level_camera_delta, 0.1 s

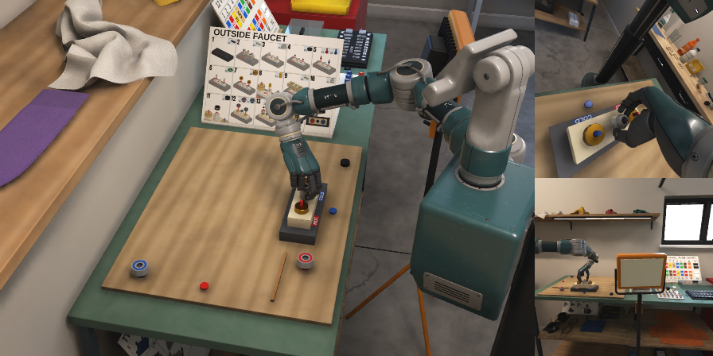R 97 1051 1337, 0 100 0, 47 0 -88, 31, tips 15 23 125, 24 69 125, 6 69 125, -10 42 61, -22 40 55. Base. Camera 1152, 0 60 80, 100 0 0

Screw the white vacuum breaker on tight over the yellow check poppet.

R500500500500441499499t500501500i500499500m500500500r500500502l501499502 B500500500
